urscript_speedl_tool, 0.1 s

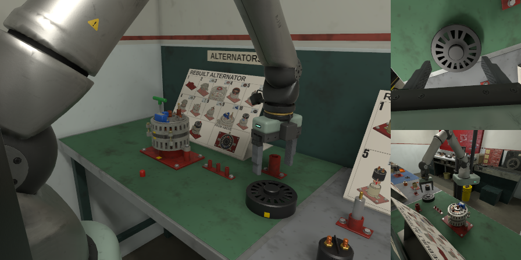R 185 295 601, 0 100 0, 88 0 47, 90. Base. Camera 404, 0 32 95, 100 1 0

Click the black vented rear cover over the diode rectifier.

speedl(in_tool([-0.001, 0.001, 0.050, -0.03, -0.03, 0.00]), a=5)
rq_move(135)
set_base([0.000, 0.000, 0.00])
